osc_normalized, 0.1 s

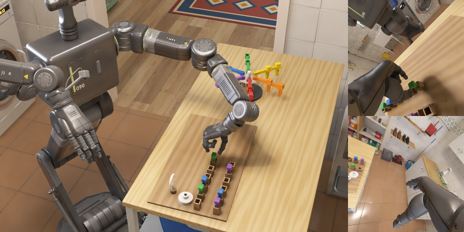R 433 -257 377, 0 0 -100, 100 0 0, 96, tips 15 -12 123, 21 106 124, 4 106 125, -13 107 122, -28 104 102. L 506 217 94, 8 -15 -99, 88 47 0, 17, tips 15 -24 124, 15 -69 126, 7 -43 74, -10 -40 66, -22 -39 59. Base. Camera 1416 -774 1352, -58 51 -63, 68 73 -3

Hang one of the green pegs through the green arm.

[0.000, 0.000, 0.000, 0.000, 0.000, 0.000, -1.00, 0.000, 0.000, 0.000, 0.000, 0.000, 0.000, 0.000, 0.000, 0.000, 0.000, 0.000, 0.000, 0.000, 0.000, 0.000, 0.008, 0.000, -0.022, 0.008, -0.011, 0.001, 0.79, 0.000, 0.000, 0.000, 0.000, 0.000, 0.000, 0.000, 0.000, 0.000, 0.000, 0.000, 0.000, 0.000, 0.000, 0.000, 0.000, 0.000, 0.000]
